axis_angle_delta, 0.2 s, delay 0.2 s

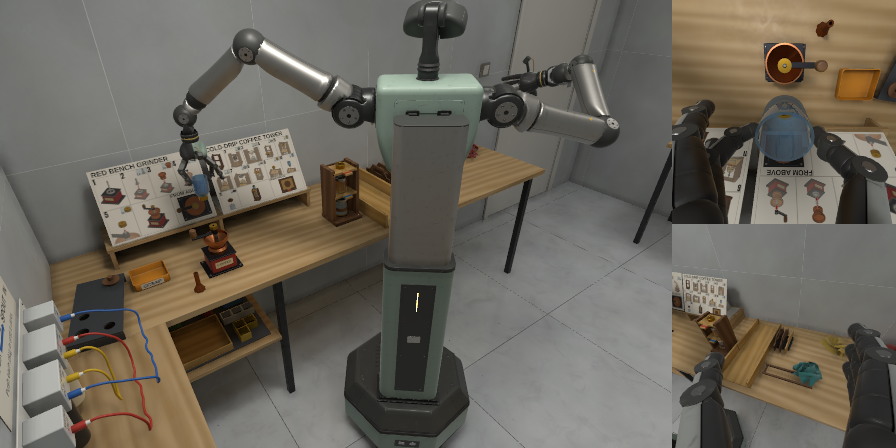R 520 -340 569, 51 79 -34, 85 -52 6, 126, tips 0 -75 145, 23 74 147, 0 74 147, -23 74 147. L 73 799 360, 0 -1 -100, -57 82 0, 52, tips 0 36 145, 23 -78 145, 0 -33 146, -23 -78 145. Base. Camera -1256 143 997, 85 10 -52, 10 -99 -3

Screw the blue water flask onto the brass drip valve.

right position: 0.2 0.0 -0.1; rotation: 0.30 0.43 0.85 0.1; index: 0.0 0.0 0.0; middle: 0.0 0.0 0.0; ring: 0.0 0.0 0.0
left position: 0.1 0.0 0.0; rotation: 0.55 0.77 0.31 0.1; gripper: 3.7; thumb: 0.0 -1.1 -0.2; index: 0.0 0.0 0.0; middle: 0.0 1.5 -0.3; ring: 0.0 0.0 0.0
base: 7.1 -8.5 -2.7
